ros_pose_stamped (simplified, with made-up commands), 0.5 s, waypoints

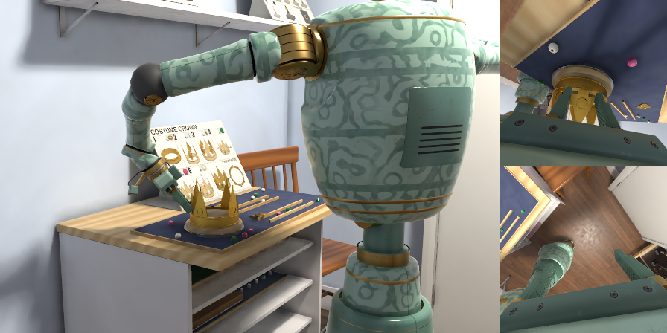R 351 -448 370, 0 0 -100, 0 -100 0, 110. L 397 359 83, -15 -59 -79, 97 -25 0, 43. Base. Camera -966 865 438, 88 -45 -17, -46 -89 0
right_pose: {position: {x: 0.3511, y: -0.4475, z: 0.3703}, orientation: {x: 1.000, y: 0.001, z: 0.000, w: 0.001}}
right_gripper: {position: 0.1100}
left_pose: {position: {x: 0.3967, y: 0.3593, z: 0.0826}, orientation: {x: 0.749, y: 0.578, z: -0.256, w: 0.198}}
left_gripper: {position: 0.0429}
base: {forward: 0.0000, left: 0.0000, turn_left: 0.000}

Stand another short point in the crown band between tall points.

right_pose: {position: {x: 0.3512, y: -0.4476, z: 0.3702}, orientation: {x: 1.000, y: 0.001, z: 0.000, w: 0.001}}
left_pose: {position: {x: 0.3970, y: 0.3592, z: 0.0715}, orientation: {x: 0.749, y: 0.578, z: -0.256, w: 0.198}}
left_gripper: {position: 0.0330}
